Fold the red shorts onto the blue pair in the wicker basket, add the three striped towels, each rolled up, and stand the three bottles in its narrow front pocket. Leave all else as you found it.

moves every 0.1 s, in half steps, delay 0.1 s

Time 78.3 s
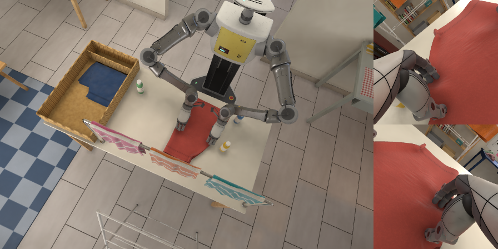C569 R532851377499600498462498408057t513515634i525589635m506589635r489589631e473778453 L578851358499600498538502592057t513485633i525412635m506411635r489411631e672770369

Rt500501500i500499500r500497500 Lt500500501i500500501r500502500
Rt501508500i500495500m500498500r500494500 Lt500494500i500504500m500501500r500506500
Rt501515499i500492500m500496500 Lt501487499i500507500m500503500
Rt502522497i499488499m500494499 Lt501481498i499511499m500505500
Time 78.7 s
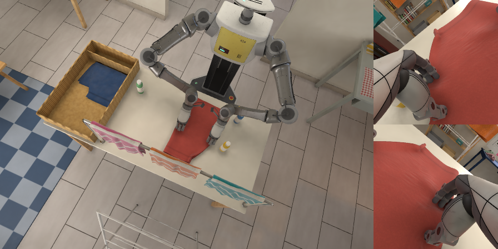C569 R532851377499600498462498408056t513516634i525587636m506588635r489585631e473778453 L578851358499600498538502592057t513485634i525412636m506411635r489415631e672770369

Rt502527495i499485498m500491499r500497500 L502506500t502473495i499515498m500508499r500502500
Rt501517496i499489498m500492499r500495500 Lt501479495i499513498m500508499r500504500
Rt499507499i500493499m500493500r500493500 L502508500t500488497i500510498m500508499r500506500
Rt498498501i500497500r500493500 Lt498500501i500505500m500505500r500507500
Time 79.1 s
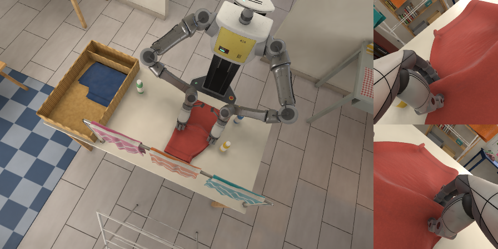C569 R532851377499600497462497408022t517539630i524575634m506579634r489580631e473778454 L578851358498600498538503592021t517460630i524425634m506420634r489419631e672771370

R501506504t498495502i500499500r500494500 Lt498505503i500502501r500506500
Rt498494502r500495500 L503506505t498506502i500500501m500501501r500505500
Rt498494502i500500501 L503508505t498506502m500502501r500504500
Rt498494502i501501501m500499501 Lr500503500
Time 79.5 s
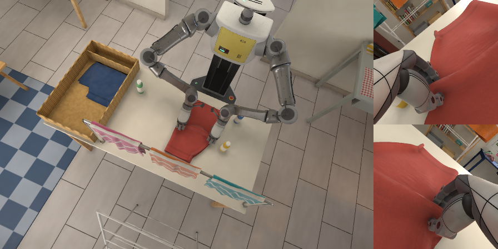C569 R532851377499600497462497408023t516536632i524574634m506577634r489574632e473778454 L578851358498600497538503592022t517463632i524427635m506423634r489427631e672771370

Rt498493502m500500501 Lt499505501
R499508504t498492502i500503501m500501501r500502500 Lt498508501i500498500m500499500r500497500
Rt498489501i500504500m500502500r500505500 Lt498512502i501495501m500498501r500493500
Rt498489501r500505500 Lt498512502r500493500
